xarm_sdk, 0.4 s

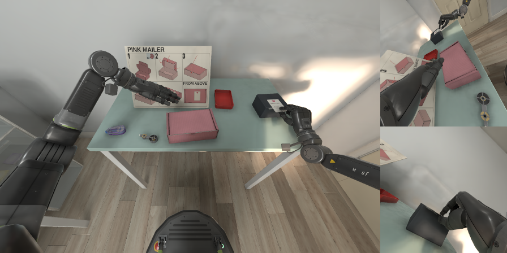R 585 -430 857, 90 6 -44, 44 3 90, 0, tips 15 40 124, 16 55 126, 6 44 70, -10 40 62, -22 40 56. L 549 147 904, 1 -3 -100, -28 96 -3, 28, tips 56 -104 74, 26 -141 101, 4 -153 102, -18 -145 98, -40 -123 85. Base. Head 0 42. Camera 150 -1 1269, 63 0 -77, 0 -100 0
right.set_servo_cartesian([585.0, -429.6, 856.8, 115.9, 0.1, 94.1])
right.set_gripper_position(0)
right.move_thumb(15.1, 40.3, 124.2)
right.move_index(16.0, 55.4, 126.1)
right.move_middle(6.2, 43.6, 70.3)
right.move_ring(-9.8, 40.3, 62.0)
right.move_little(-21.5, 39.7, 56.3)
left.set_servo_cartesian([548.7, 146.5, 904.5, -178.1, 0.0, -163.5])
left.set_gripper_position(249)
left.move_thumb(56.0, -103.8, 74.5)
left.move_index(26.2, -140.5, 100.7)
left.move_middle(4.2, -153.4, 102.1)
left.move_ring(-17.7, -144.9, 97.9)
left.move_little(-40.0, -122.9, 85.4)
base.move(0.0, 0.0, 0.0)
head.move(0.0, 41.9)

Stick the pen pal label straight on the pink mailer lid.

right.set_servo_cartesian([577.9, -429.4, 895.2, 116.1, 0.1, 94.1])
right.move_thumb(15.8, 43.7, 123.1)
right.move_index(16.9, 49.7, 124.5)
right.move_middle(6.2, 43.5, 69.1)
right.move_ring(-9.8, 41.3, 60.9)
right.move_little(-20.6, 40.4, 55.2)
left.set_servo_cartesian([549.1, 146.3, 904.4, -178.1, 0.0, -163.5])
left.set_gripper_position(251)
left.move_thumb(56.2, -104.1, 74.5)
left.move_index(26.5, -143.4, 96.8)
left.move_middle(4.1, -153.6, 101.9)
left.move_ring(-17.7, -144.8, 97.9)
left.move_little(-39.8, -122.6, 85.9)
